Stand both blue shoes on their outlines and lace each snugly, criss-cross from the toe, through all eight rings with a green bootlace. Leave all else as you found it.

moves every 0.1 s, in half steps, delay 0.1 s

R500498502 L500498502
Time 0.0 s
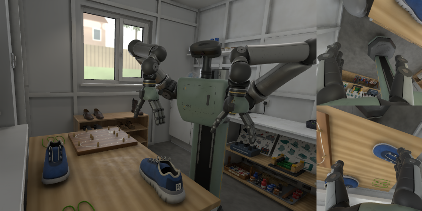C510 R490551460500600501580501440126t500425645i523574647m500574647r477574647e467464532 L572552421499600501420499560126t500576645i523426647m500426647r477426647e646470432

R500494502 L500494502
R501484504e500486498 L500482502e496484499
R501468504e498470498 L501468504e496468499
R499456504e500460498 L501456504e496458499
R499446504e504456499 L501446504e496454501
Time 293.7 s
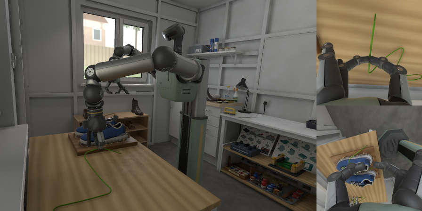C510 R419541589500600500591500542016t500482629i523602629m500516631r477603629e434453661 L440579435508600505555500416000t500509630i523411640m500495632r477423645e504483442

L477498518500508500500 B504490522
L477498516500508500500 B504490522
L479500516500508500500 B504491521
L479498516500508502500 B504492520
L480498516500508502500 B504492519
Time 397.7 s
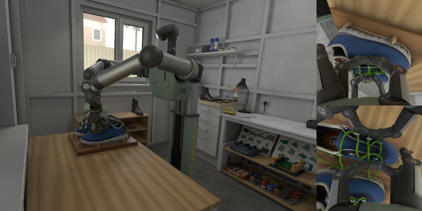C510 R414579513530592475439498421000t500491630i523578645m500506632r477585643e399488604 L426580502510586550426539446000t500508630i523402633m500496631r477402633e491480463

Li500506505r500507505
Rt500509493m500485489 Li500507504r500507505
R500494502t500507495m500487492 Li500506504r500507504
R501488504t500506496m500490494 Li500504503r500507504
Rt500505496m500491494 Li500507504r500506504
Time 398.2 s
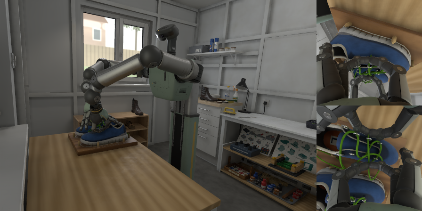C510 R414578513530592475439498421000t500491630i523578645m500506632r477585643e399488604 L426580502510586550426539446000t500508630i523411640m500495631r477412640e491480463

Rt500504497i500502499m500492495r500505497 Li500505503r500507504
Ri500505498m500493496r500507496 Li500501501
Ri500508496m500494496r500508495 Li500501501r500502501
Ri500509495r500507495 Li500501500r500501500
Rt500503498i500508495r500506495 Li500499499r500501500
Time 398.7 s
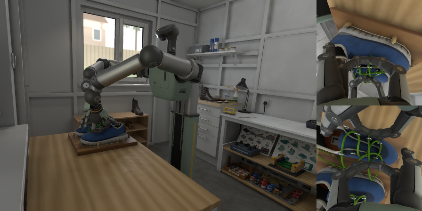C510 R414577513530592475439498421000t500491630i523583643m500506633r477590639e399487604 L426580502510586550426539446000t500508630i523415642m500495631r477419644e491480463

Ri500508495m500495497r500505496
Ri500506496r500503498 L508498497501504504500i500501500r500502501
Ri500505497r500500499 L514498489499510508500r500503501
Ri500504497r500499500 L524498475496516513500i500504502
Ri500503498r500501499 L532498466493520518500i500504502
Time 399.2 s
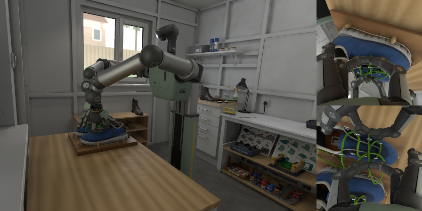C510 R414577513530592474439498421000t500491630i523593637m500505632r477595636e399487604 L428580501508587549421536450000t500508630i523417643m500496631r477422645e493478461

Ri500502498r500502499 L543500458487514521500i500504502e548492463
Ri500502499e501492496 L549502455483504519500
L549506455482490513500
Ri500501499 L542508462481480507500i500502501
Ri500501499r500501499 L532506474482478503500e538508475
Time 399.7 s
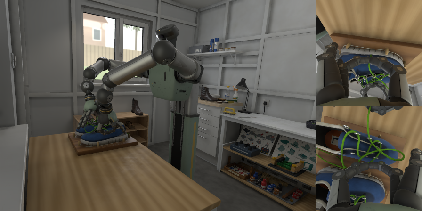C510 R414577513530592475439498421000t500491630i523597634m500505632r477596635e399486604 L439582489496593536416517448000t500508630i523421645m500495631r477423645e509475450

L520504486488484502500i500501500e525516481
Ri500501499m500497498r500501499 L511502492494492501500t500494495i500496498m500510493r500495498e511512492
Lt500501498i500487493m500500497r500486493
Rm500496498 L502494502t500508499i500480488m500491499r500481489
L500492502t500509500i500482488m500489500
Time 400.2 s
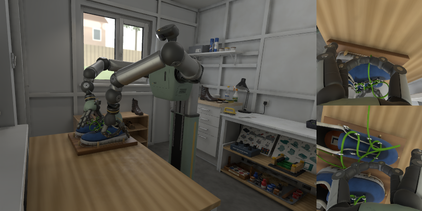C510 R414577513530592475439498421000t500491630i523597634m500505632r477597634e399486604 L443583485492596528422511439000t500509629i523415642m500495630r477415642e514477448

L497490507t500509500i500486489m500489500r500487491
L490486514m500494501r500491492
R500498502 L478478526500500498500t500502500m500498500
L466472537501498492500
L462476539503498483500m500501500
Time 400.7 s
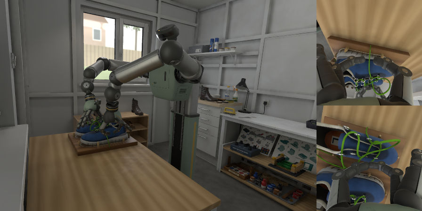C510 R414577513530592475439498421000t500491630i523597634m500505632r477597634e399486604 L439579489493596529422513439017t500518628i523398629m500484630r477399630e508475451

L464486537506496477500r500499500
L473494529504496479500r500500501
L483498519503498485500r500500501
Rm500497498 L496498509
L503498504500500498500
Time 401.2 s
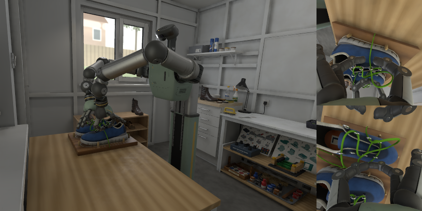C510 R414577514530592475439498421000t500491630i523597634m500505632r477597634e399486604 L432577497508594532427528438016t500518629i523397629m500484630r477398630e495476460

hold
Rt500501499m500498498 Lr500499499
hold
hold
R501490504 L500502502507498505500r500498498
R501482506500502500500t500499499i500501499m500500499r500501499 L501504504512496510500
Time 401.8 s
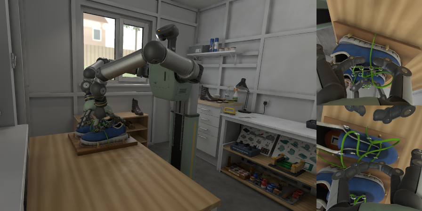C510 R414577514530592475439498421000t500491629i523597634m500506631r477597634e399486604 L431577497507594534427528438016t500518629i523397629m500484630r477399631e496477459

R505480507499510494500t500495499i500503497m500505499r500503497 L501508504519494515500
R512482512500516490500t500492500i500505496m500509499r500505496 L499510506524492518500
R517488515501522486500i500505496m500509500r500505496 L499512508524492522500
R517492513503524485500 L499512508524492522500
R514494512502520487500m500503500 L499512508526490522500
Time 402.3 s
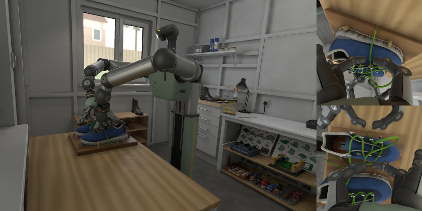C510 R416573517534589470427505432012t500484629i523602629m500514631r477602629e398488611 L431580499489585551426528439016t500518629i523397629m500484630r477399631e508486449

R512496508500514490500 L497512509526492520500t500498500m500501500r500498498e544546472
R507498505 L497514509521494516500i500501501m500502499r500499499e530536484
L496516513515494514500t500497498i500504504m500506497r500501500e518532489
L496514513507496507500t500499500i500500501m500501500r500498498e503526495
L498510513t500498499i500501501m500503499r500498498
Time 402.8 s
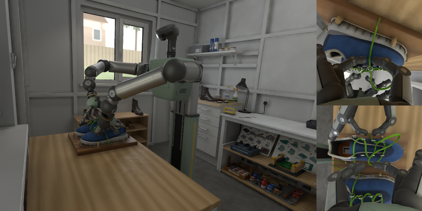C510 R418572517536588468423509436014t500483629i523602629m500515630r477602629e397489614 L429584501475573564426528439010t500516628i523399630m500488629r477402633e516496444

L499506508t500500501i500498498m500498502r500497498
hold
Lr500496496
Lt500499500m500500501r500497497
Lt500495500i500498498m500504501
